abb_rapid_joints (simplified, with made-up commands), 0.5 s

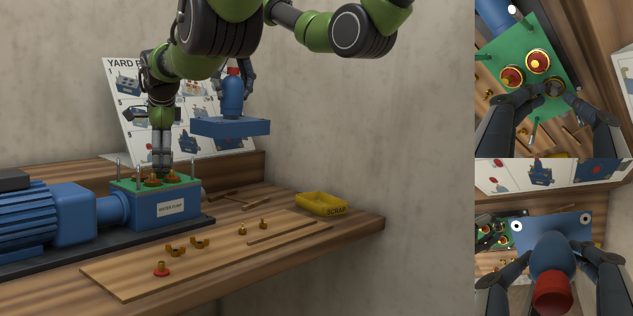R joints 7 37 74 43 -109 98, 671 -220 289, 0 0 -100, 0 -100 0, 49, tips 0 -36 145, 12 30 147, -12 29 147. L joints -21 35 49 12 -46 161, 692 -27 132, 1 0 -100, 82 -57 0, 26, tips 0 22 145, 12 -21 147, -12 -21 147. Torso joints 729. Base. Camera -200 574 375, 71 -67 -21, -68 -73 3
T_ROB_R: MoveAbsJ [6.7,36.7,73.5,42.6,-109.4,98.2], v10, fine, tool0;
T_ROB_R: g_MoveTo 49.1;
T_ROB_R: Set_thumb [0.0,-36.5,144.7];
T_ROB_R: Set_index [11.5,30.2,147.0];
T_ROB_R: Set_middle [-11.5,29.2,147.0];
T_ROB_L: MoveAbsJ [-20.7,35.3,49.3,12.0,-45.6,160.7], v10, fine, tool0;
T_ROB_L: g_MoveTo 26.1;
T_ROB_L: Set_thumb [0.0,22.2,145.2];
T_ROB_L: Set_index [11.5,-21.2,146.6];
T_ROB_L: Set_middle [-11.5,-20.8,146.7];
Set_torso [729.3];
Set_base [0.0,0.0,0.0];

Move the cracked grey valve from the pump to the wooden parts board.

T_ROB_R: MoveAbsJ [6.7,36.8,74.1,42.9,-109.8,98.7], v10, fine, tool0;
T_ROB_R: g_MoveTo 34.5;
T_ROB_R: Set_thumb [0.0,-10.0,137.8];
T_ROB_R: Set_index [11.5,8.1,140.6];
T_ROB_R: Set_middle [-11.5,6.4,139.2];
T_ROB_L: MoveAbsJ [-20.8,35.4,48.9,11.9,-45.4,160.7], v10, fine, tool0;
T_ROB_L: g_MoveTo 22.1;
T_ROB_L: Set_thumb [0.0,19.2,145.2];
T_ROB_L: Set_index [11.5,-17.2,146.6];
T_ROB_L: Set_middle [-11.5,-16.8,146.7];
